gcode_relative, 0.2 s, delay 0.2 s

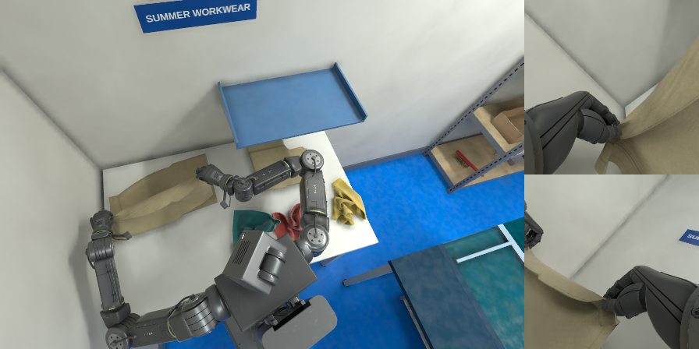R 510 9 251, 58 33 -74, 65 36 67, 0, tips 14 35 105, 18 47 107, 5 47 106, -11 39 102, -23 39 92. L 574 377 160, 41 -4 -91, -91 8 -41, 0, tips 13 -33 105, 18 -45 106, 4 -44 106, -11 -39 103, -24 -40 92. Base. Camera -6 106 1214, 37 -29 -88, -53 -85 6

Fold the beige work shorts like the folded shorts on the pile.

G4 P0
